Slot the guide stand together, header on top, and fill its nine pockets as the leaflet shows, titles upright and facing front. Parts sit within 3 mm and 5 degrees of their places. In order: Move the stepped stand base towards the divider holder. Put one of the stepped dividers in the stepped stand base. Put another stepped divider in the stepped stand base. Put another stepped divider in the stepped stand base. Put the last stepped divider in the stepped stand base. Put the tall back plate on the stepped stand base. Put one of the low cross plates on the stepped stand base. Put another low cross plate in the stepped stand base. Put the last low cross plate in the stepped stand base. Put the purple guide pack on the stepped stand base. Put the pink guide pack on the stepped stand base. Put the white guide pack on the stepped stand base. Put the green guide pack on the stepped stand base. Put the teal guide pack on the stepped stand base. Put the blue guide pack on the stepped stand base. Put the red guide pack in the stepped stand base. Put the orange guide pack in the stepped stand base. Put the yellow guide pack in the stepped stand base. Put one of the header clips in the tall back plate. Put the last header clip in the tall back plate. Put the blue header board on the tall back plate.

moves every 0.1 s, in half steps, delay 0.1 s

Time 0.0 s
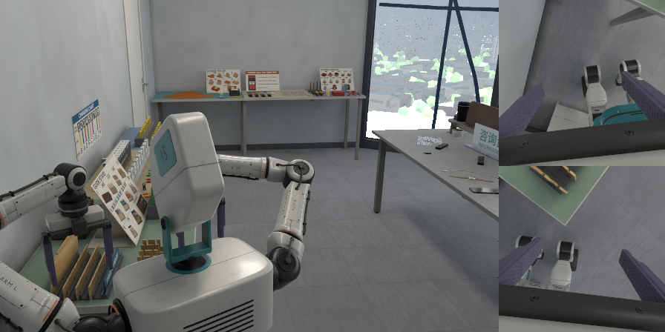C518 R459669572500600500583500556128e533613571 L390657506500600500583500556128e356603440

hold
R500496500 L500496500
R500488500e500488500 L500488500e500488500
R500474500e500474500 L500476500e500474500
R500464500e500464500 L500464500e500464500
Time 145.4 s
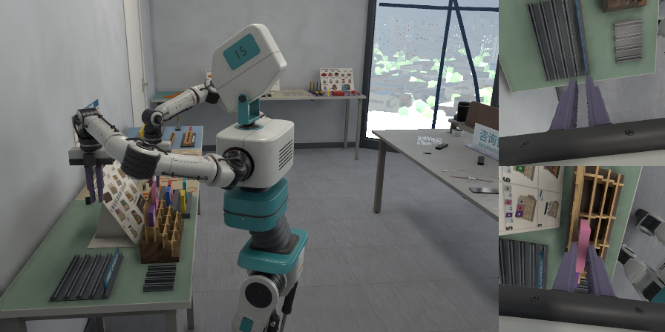C518 R405655663496600500600504508015e460570714 L376639586500600501600500508014e426588532

R500504500
hold
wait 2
R500508500
R498518501501500502500
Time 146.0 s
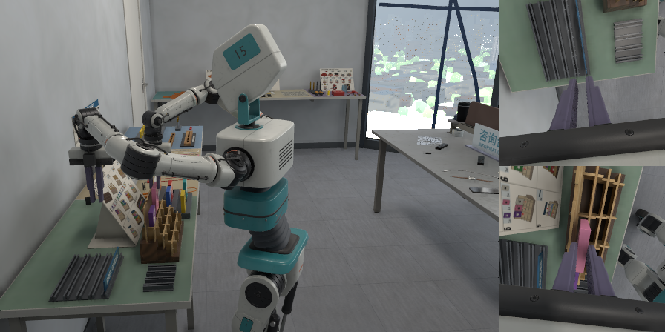C518 R405656663496600500600504508015e459570714 L376638586500600501600500508014e426588532

R501526502
R504528499
R503534501
R498540501
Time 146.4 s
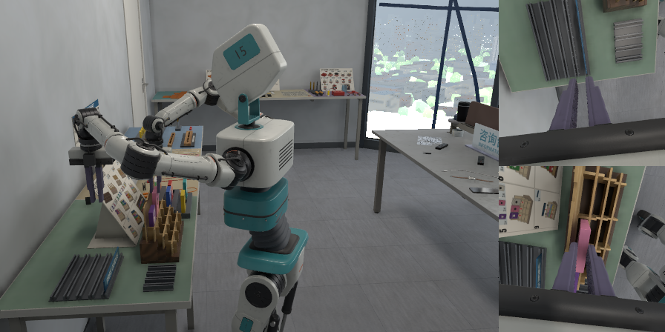C518 R405661663496600500600504508015e458572714 L376638586500600501600500508014e426588532

R500540500
R501534497
R502524499
R502514499500500500500
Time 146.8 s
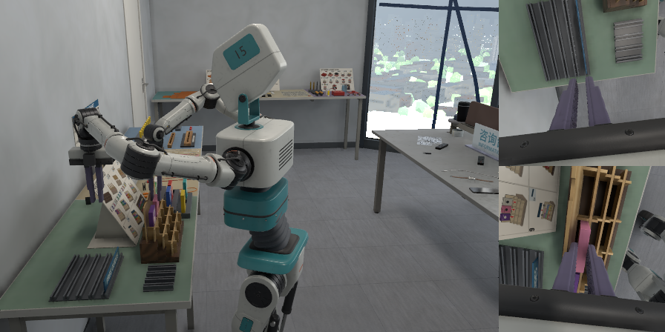C518 R405670663495600500600505508015e456576714 L375638586500600501600500508014e426588532

hold
hold
R500502500500500500510
R500502500500500500504
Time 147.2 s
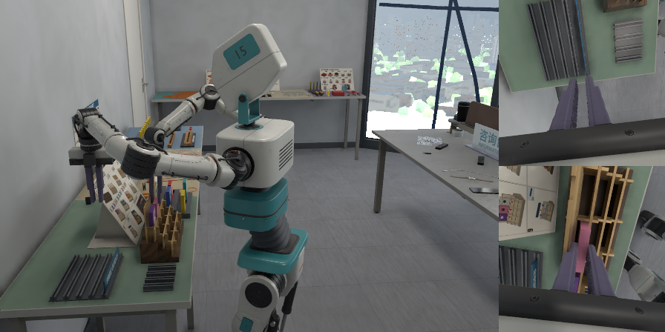C518 R405671663495600500600505508015e456576714 L376638586500600501600500508014e426588532

hold
hold
hold
hold
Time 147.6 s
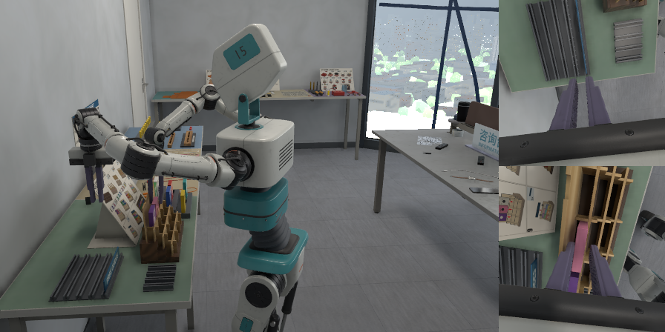C518 R405672663495600500600505508025e456576714 L376638586500600501600500508014e426588532

hold
R501486502
R503466501
R503438501
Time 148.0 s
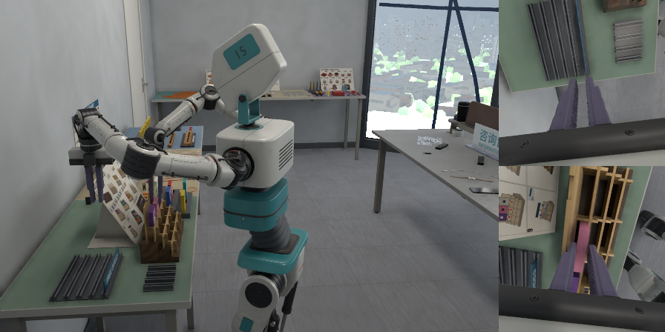C518 R405671663495600500600505508019e456576714 L376639586500600501600500508014e426588532

R502412503e526460502
R499404520
R496412544502500499504
R490438570503500498500
